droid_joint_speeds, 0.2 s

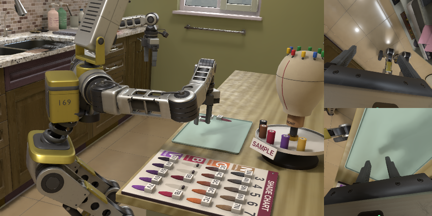R joints 97 52 -80 105 -82 104 -39, 425 -231 66, 0 0 -100, 100 5 0, 39. L joints 148 57 -128 94 119 -102 29, 405 343 180, 0 0 -100, 0 -100 0, 110. Torso joints 224. Base. Camera -238 -1503 568, 35 89 -31, 94 -35 5

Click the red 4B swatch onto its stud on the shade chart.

[-0.08, -0.83, 0.01, -0.52, -0.10, -0.05, -1.06, 0.64, 0.00, 0.00, 0.00, 0.00, 0.00, 0.00, 0.00, 0.00, 0.000, 0.000, 0.000, 0.00]
